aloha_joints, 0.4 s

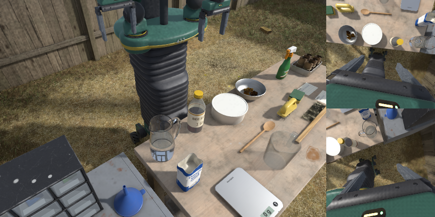R joints -3 -1 -36 99 -1 82 -33, 345 -385 497, 0 0 -100, 0 -100 0, 110. L joints -29 18 -1 86 0 76 28, 451 -3 438, 0 0 -100, 0 -100 0, 110. Torso joints 857. Base. Camera 1130 -654 851, -63 37 -68, 52 86 -2
[-0.502, 0.316, -0.022, 1.499, 0.006, 1.329, 0.480, 1.00, -0.048, -0.024, -0.633, 1.734, -0.013, 1.427, -0.583, 1.00, 0.857, 0.000, 0.000, 0.000]

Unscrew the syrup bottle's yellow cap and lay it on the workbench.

[-0.516, 0.329, -0.018, 1.480, 0.000, 1.336, 0.499, 1.00, -0.033, -0.003, -0.650, 1.724, 0.003, 1.425, -0.617, 1.00, 0.857, -0.010, -0.074, 0.139]
